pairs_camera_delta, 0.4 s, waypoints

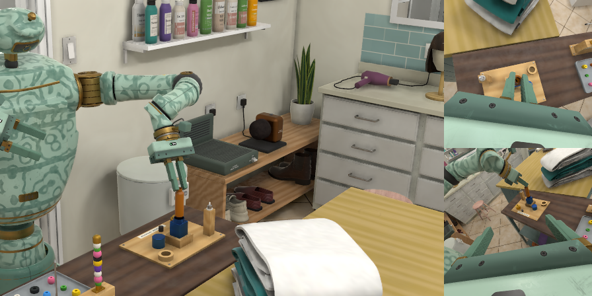R -465 -8 1648, 87 37 32, 14 44 -89, 110. L -110 97 1691, 25 94 -22, -88 13 -46, 13. Camera 822, 4 -94 -33

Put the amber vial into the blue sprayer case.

R: position x=+0 y=+0 z=+0 | L: position x=-1 y=+10 z=+3 rotation rx=+0.0 ry=-0.5 rz=-0.1 grip=-4
